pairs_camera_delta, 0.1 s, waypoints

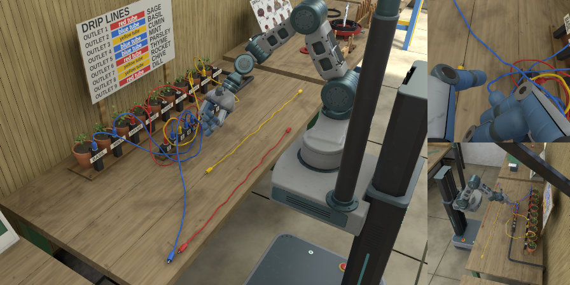R -35 -50 1432, -53 84 8, -43 -35 83, 12, tips 0 -36 157, -17 0 122, 0 -5 144, 23 0 94. Base. Camera 916, -1 -82 -58

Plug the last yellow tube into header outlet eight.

position x=+12 y=+20 z=-12 rotation rx=-2.8 ry=-11.5 rz=-17.7 grip=-2 thumb thumb_x=+0 thumb_y=+0 thumb_z=+0 index index_x=-6 index_y=+0 index_z=-9 middle middle_x=+0 middle_y=-3 middle_z=-2 ring ring_x=+1 ring_y=+0 ring_z=+5 | base forward=+0 left=+0 turn_left=+0.1
